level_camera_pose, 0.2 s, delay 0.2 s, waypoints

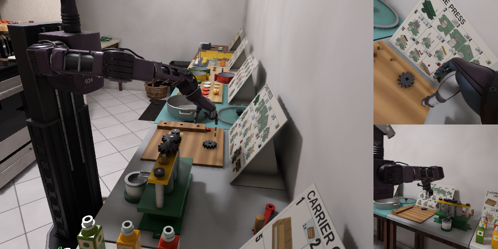R 87 438 946, 0 100 0, 100 0 -7, 48, tips 12 -2 104, 12 80 106, 6 36 62, -8 34 56, -18 33 50. Base. Camera 1408, 1 43 90, 100 -2 0
R522609486500600500600500493048t500500500i500500500m500500500r500500500l500500500 B500500500

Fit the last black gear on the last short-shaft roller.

R529633498500600500598500480048
